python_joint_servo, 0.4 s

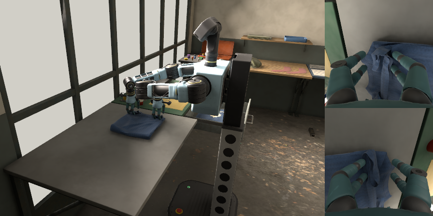R joints 78 10 -94 50 -106 88 -48, 585 -143 782, -1 -25 -97, -1 -97 25, 56, tips 19 -36 131, 19 36 131, -19 36 131, -19 -36 131. L joints 83 -1 -105 84 84 -60 -2, 390 -141 781, 1 -25 -97, -2 97 -25, 56, tips 18 36 131, 19 -36 131, -19 -36 131, -19 36 131. Torso joints 634. Base. Camera -151 1304 1512, 31 -86 -40, -94 -35 3
right.servo_j([1.363, 0.179, -1.639, 0.865, -1.855, 1.530, -0.834])
right.gripper.move(0.056)
right.move_thumb(0.019, -0.036, 0.131)
right.move_index(0.019, 0.036, 0.131)
right.move_middle(-0.019, 0.036, 0.131)
right.move_ring(-0.019, -0.036, 0.131)
left.servo_j([1.441, -0.016, -1.832, 1.464, 1.472, -1.048, -0.040])
left.gripper.move(0.056)
left.move_thumb(0.018, 0.036, 0.131)
left.move_index(0.019, -0.036, 0.131)
left.move_middle(-0.019, -0.036, 0.131)
left.move_ring(-0.019, 0.036, 0.131)
torso.move(0.634)
base.move(0.000, 0.000, 0.000)

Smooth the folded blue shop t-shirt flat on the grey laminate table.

right.servo_j([1.366, 0.240, -1.643, 0.915, -1.856, 1.531, -0.840])
right.move_middle(-0.019, 0.037, 0.131)
left.servo_j([1.425, -0.084, -1.818, 1.385, 1.478, -1.056, -0.052])
left.gripper.move(0.057)
left.move_index(0.019, -0.037, 0.131)
